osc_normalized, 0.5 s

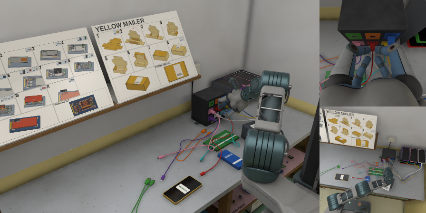R -364 -629 100, -1 -71 -71, -70 51 -50, 22, tips 0 -20 158, 21 0 157, 0 21 157, -21 0 157. Base. Camera 764 232 854, -56 -68 -47, -77 64 -1

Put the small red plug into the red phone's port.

[0.007, 0.122, 0.044, 0.000, 0.000, 0.000, 0.72, 0.000, 0.000, 0.000, 0.000, 0.000, 0.000, 0.000, 0.000, 0.000, 0.000, 0.000, 0.000, 0.000, 0.000, -0.001]
